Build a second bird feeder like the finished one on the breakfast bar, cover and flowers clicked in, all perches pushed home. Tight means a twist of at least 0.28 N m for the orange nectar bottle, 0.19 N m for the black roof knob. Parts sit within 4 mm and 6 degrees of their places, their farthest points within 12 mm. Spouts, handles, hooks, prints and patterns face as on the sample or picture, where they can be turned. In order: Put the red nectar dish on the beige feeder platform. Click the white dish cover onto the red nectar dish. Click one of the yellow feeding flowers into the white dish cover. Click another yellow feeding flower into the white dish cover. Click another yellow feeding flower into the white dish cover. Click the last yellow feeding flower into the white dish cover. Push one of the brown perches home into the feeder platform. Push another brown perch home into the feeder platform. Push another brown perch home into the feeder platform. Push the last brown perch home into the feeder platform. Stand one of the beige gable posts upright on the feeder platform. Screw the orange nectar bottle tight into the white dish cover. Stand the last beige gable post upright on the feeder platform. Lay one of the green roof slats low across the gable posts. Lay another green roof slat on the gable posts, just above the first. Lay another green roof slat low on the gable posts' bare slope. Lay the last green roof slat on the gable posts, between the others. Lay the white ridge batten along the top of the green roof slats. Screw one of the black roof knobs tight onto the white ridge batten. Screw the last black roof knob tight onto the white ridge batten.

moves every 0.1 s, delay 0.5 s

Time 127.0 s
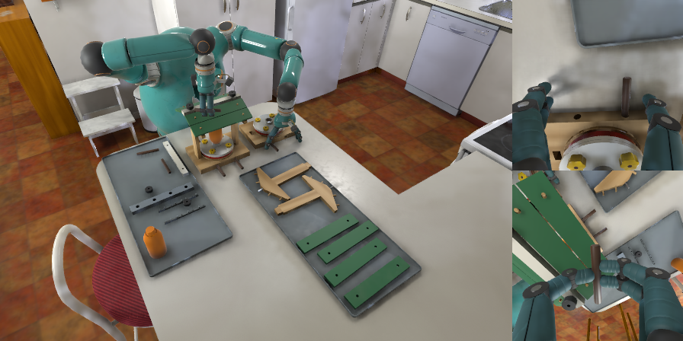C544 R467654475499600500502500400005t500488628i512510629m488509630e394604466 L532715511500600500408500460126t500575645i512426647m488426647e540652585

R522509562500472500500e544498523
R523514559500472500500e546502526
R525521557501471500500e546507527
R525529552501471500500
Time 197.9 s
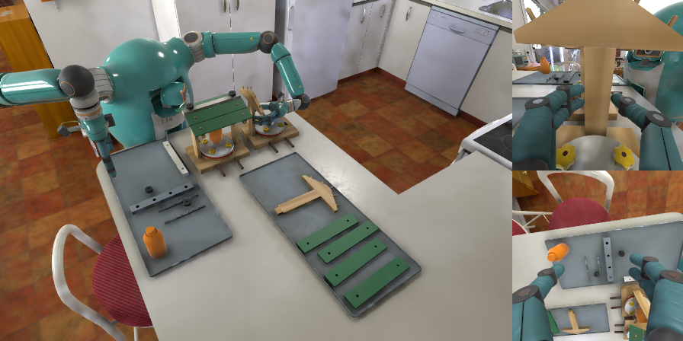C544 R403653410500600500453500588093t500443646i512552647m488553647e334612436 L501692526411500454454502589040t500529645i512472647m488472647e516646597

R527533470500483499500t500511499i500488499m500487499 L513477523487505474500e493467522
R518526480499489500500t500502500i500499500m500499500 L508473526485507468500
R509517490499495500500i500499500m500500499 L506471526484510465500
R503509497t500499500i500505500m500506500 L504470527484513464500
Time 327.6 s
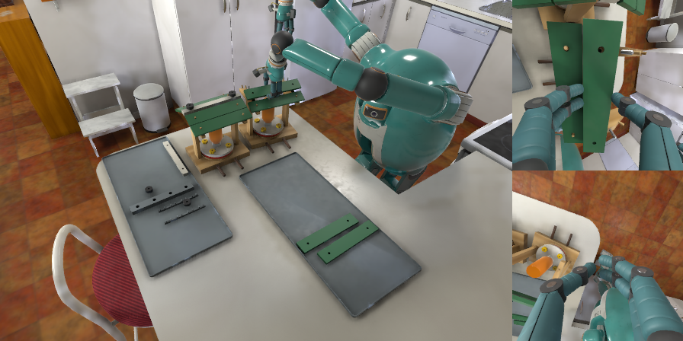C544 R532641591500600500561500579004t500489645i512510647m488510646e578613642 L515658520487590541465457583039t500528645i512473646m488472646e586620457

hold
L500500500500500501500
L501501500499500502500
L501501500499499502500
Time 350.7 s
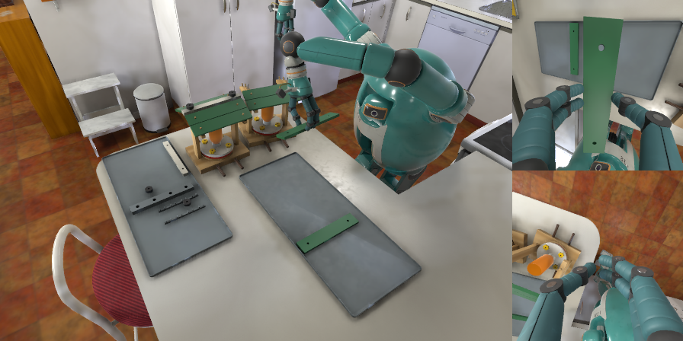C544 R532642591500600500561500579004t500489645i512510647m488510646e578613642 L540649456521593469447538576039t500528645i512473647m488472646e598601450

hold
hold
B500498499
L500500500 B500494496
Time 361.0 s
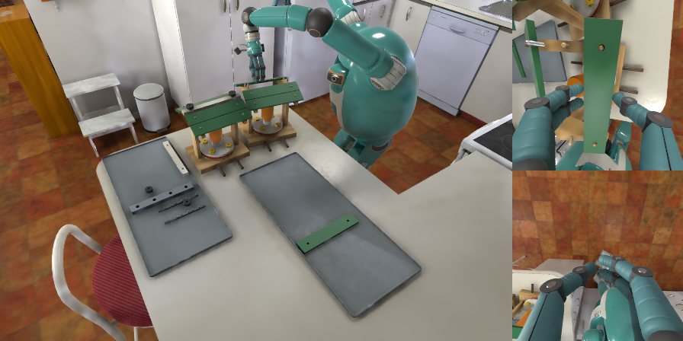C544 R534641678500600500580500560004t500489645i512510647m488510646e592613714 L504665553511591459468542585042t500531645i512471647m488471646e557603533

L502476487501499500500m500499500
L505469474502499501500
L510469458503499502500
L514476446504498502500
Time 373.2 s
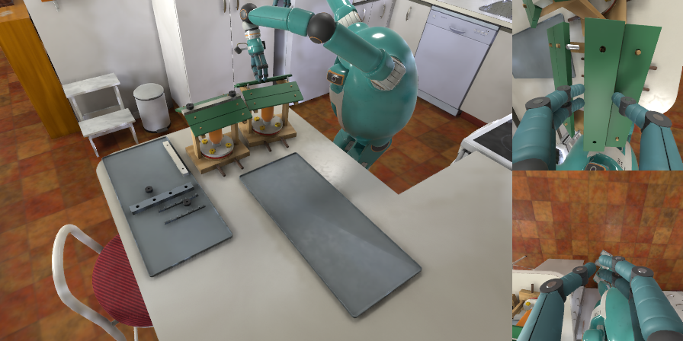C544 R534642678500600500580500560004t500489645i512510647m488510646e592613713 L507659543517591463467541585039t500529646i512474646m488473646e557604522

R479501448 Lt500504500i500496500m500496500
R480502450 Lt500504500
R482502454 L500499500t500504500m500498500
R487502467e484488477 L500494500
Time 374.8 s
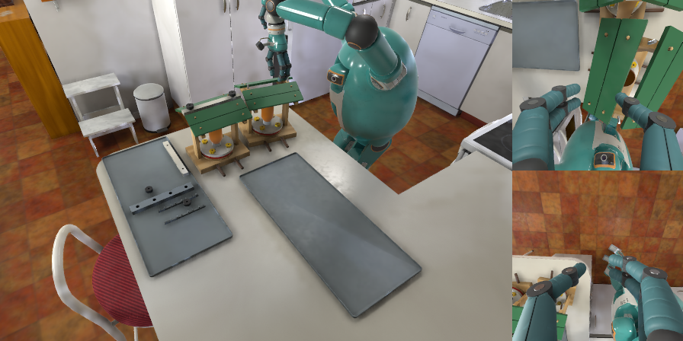C544 R519642640500600500580500560033t500475645i512524647m488524646e571598691 L525644519504599490448510585050t500534646i512467646m488467646e580594487

hold
hold
hold
B500499501
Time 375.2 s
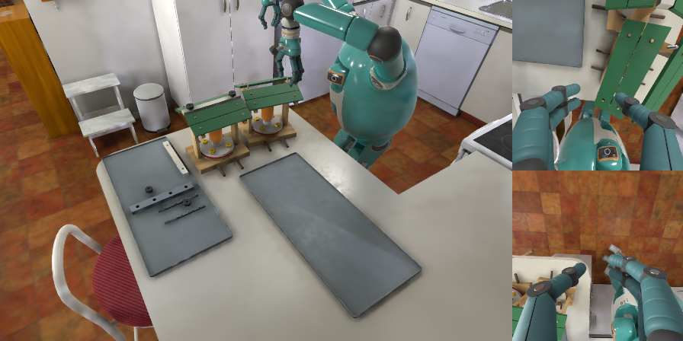C544 R519642640500600500580500560033t500475645i512524647m488524646e571598691 L531642511499600500443500582050t500534646i512467646m488467646e593597472

B501497505
B502493511
B504489517
B505485523
B506482528
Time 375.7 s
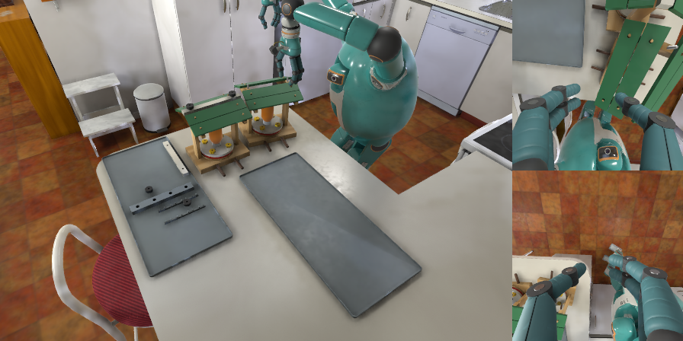C544 R519642640500600500580500560033t500475645i512524647m488524646e571598691 L531642511500600500443500582050t500534646i512467646m488467646e593597472

B507479533
B509476538
B510473543
B511471546
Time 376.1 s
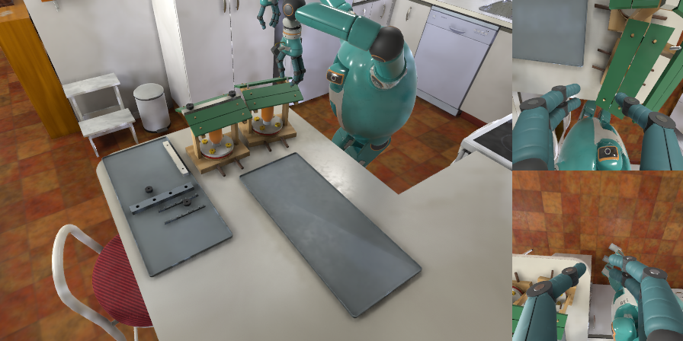C544 R516642639500600500578500562033t500475645i512524647m488524646e567598692 L533642510500600500440500580050t500534646i512467646m488467646e596597474

B511468549
B512466553
B513465556
B514464557
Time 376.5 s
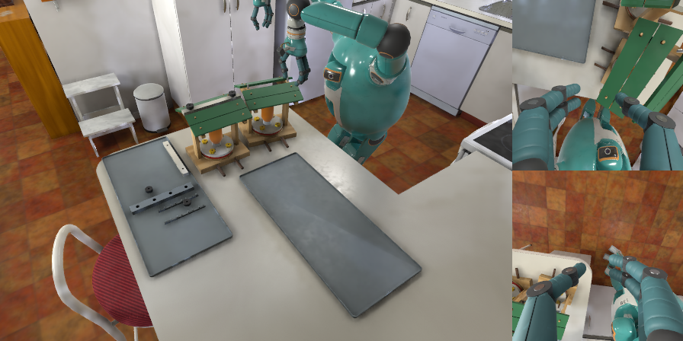C544 R508641636500600500572500569033t500475645i512524647m488524646e553598694 L537642510500600500433500574050t500534646i512467646m488467646e603597480

B514463558
B514462560
B514462560
B514462560
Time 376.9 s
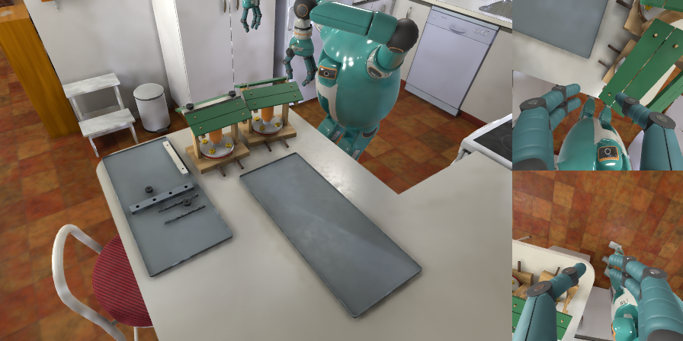C544 R495642631500600500561500579033t500475645i512524647m488524646e531598694 L542642510500600500423500563050t500534646i512467646m488467646e612597490

B514462559
B514463558
B514464557
B513466554
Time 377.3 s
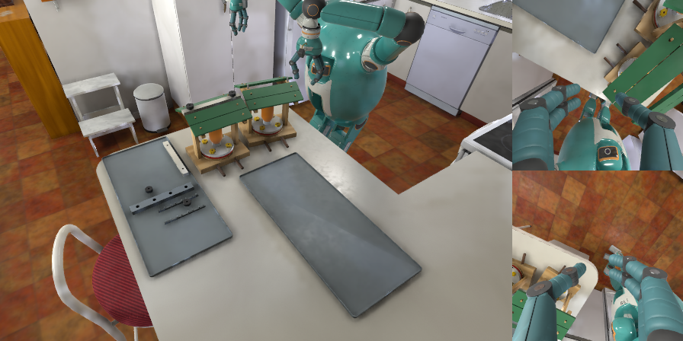C544 R481642622500600500546500589033t500475645i512524647m488524646e506598690 L549642511500600500413500549050t500534646i512467646m488467646e621597503

B511468551
B510470547
B510472543
B509475538
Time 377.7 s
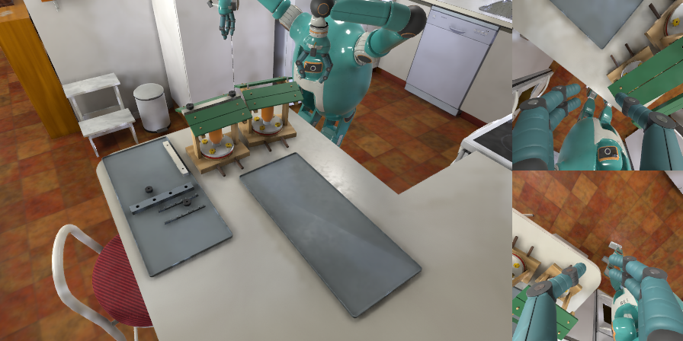C544 R469642611500600500530500596033t500475645i512524647m488524646e481598682 L555642513500600500405500533050t500534646i512467646m488467646e628597519

B508478534
B506482529
B505485524
B504489518
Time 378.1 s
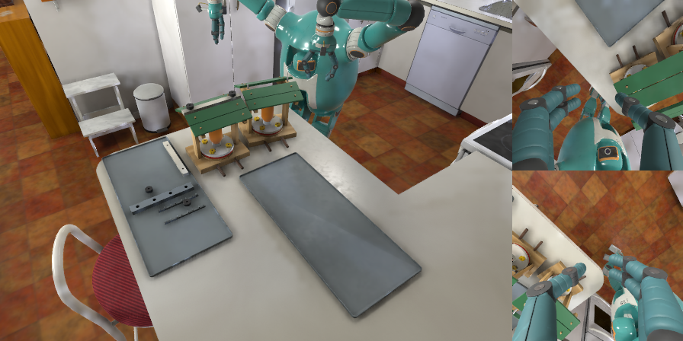C544 R460642599500600500514500599033t500475645i512524647m488524646e461598672 L561642516500600500402500518050t500534646i512467646m488467646e632597533

B503492512
B501496507
B500498503
B501497504
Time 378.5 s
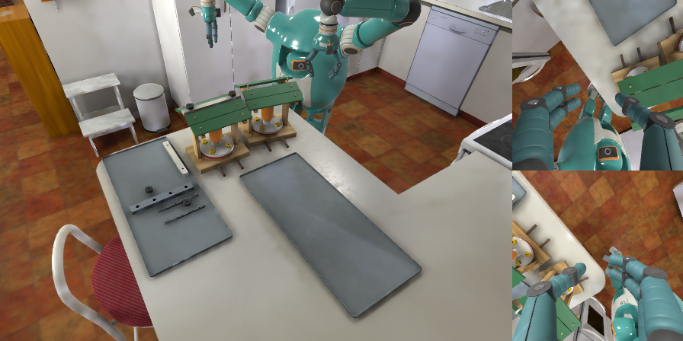C544 R455642590500600500504500600033t500475645i512524647m488524646e448598663 L563642518500600500400500507050t500534646i512467646m488467646e633597542

B502495508
B503491512
B504488517
B506485521
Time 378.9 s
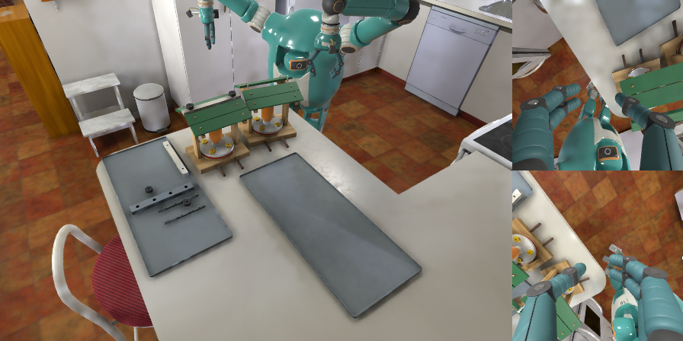C544 R453642587500600500500500600033t500475645i512524647m488524646e444598659 L565642519500600500400500503050t500534646i512467646m488467646e633597546

B507482525
B508479529
B509477533
B509475536
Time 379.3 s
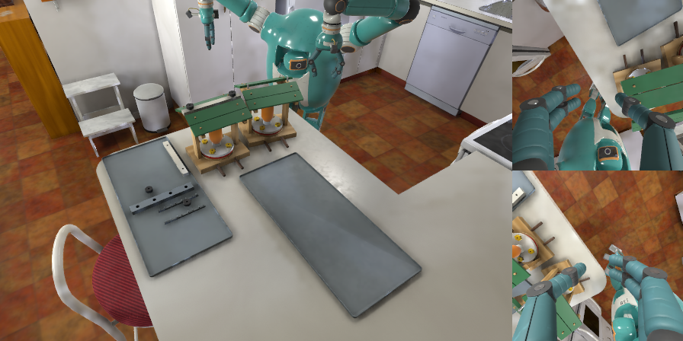C544 R453642585500600500498500600033t500475645i512524647m488524646e441598657 L566642520500600500400500501050t500534646i512467646m488467646e633597548

B510473539
B512471542
B513469546
B513467548
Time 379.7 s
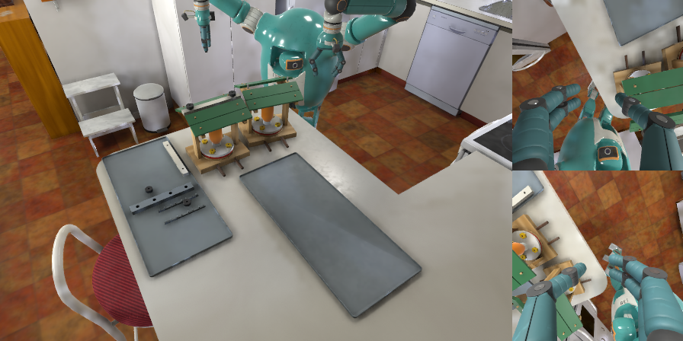C544 R450642578500600500490500600033t500475645i512524647m488524646e433598649 L567642522500600500400500494050t500534646i512467646m488467646e632597555

B513465550
B514464552
B515463554
B516462554
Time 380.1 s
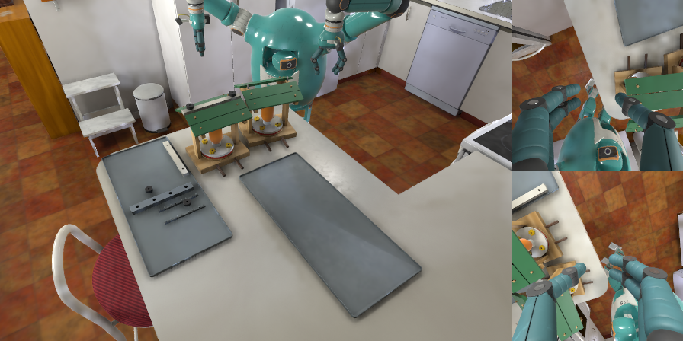C544 R446641568500600500479500598033t500475645i512524647m488524646e421598636 L569642525500600500402500482050t500534646i512467646m488467646e629597565

R500501499500499500500 B516461555
B516461557
B516461557
B516461557
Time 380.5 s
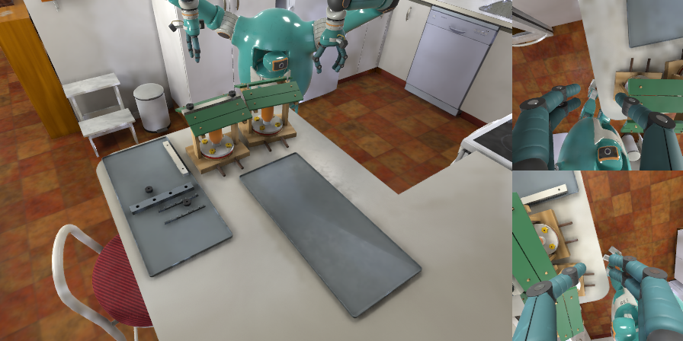C544 R443642553500600500465500593033t500475645i512524647m488524646e408598617 L570642530500600500405500468050t500534646i512467646m488467646e624597579

B516461556
B515462556
B515462555
B515463553
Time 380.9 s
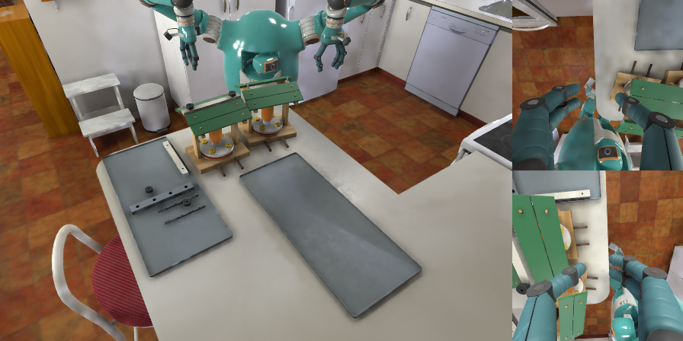C544 R441642536500600500449500586033t500475645i512524647m488524646e396598594 L571642534500600500412500452050t500534646i512467646m488467646e616597592

B515464551
B514466550
B513467548
B512469545
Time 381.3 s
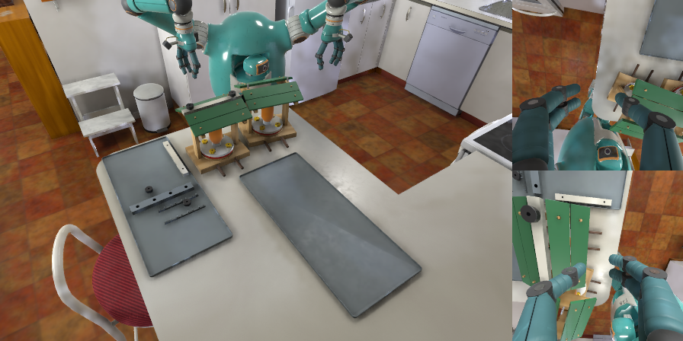C544 R443642520500600500435500576033t500475645i512524647m488524646e389598569 L571642540500600500421500438050t500534646i512467646m488467646e606597604

B511471541
B510473539
B509476536
B509478532
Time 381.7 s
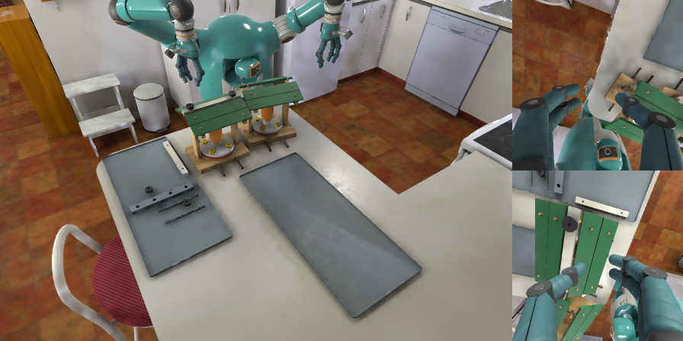C544 R447642505500600500424500565033t500475645i512524647m488524646e386598545 L571642544500600500432500427050t500534646i512467646m488467646e595597613

B508480528
B506483524
B505486520
B504489516
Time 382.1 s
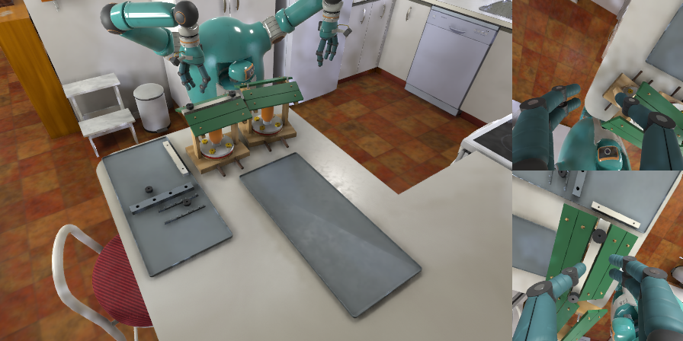C544 R452642493500600500416500555033t500475645i512524647m488524646e387598525 L570642548500600500442500419050t500534646i512467646m488467646e585597620

B503491512
B502494508
hold
hold
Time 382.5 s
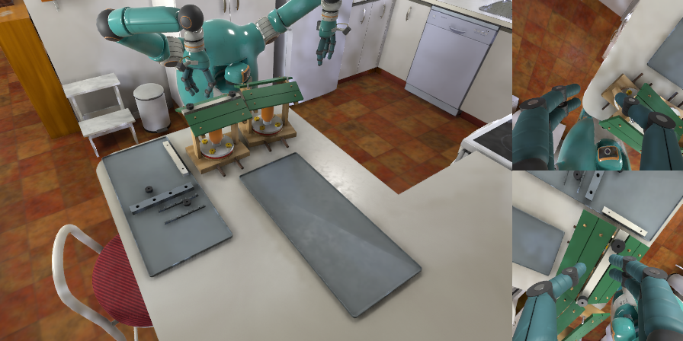C544 R456642485500600500412500547033t500475645i512524647m488524646e388598512 L569642551500600500449500414050t500534646i512467646m488467646e578597623

hold
hold
hold
hold
